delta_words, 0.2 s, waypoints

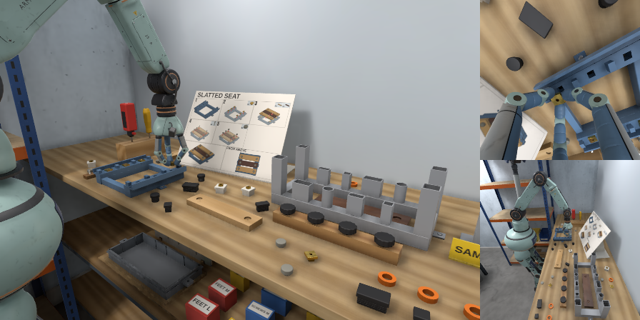R -229 289 902, 0 100 0, -99 0 15, 16, tips 0 -18 146, 11 6 144, -15 9 145. Base. Camera 354, 0 30 95, 100 2 0

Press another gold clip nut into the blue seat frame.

R left 1 down 6 near 2 tipaway 2 tipright 2 close 15t500508497i499500499m508490495
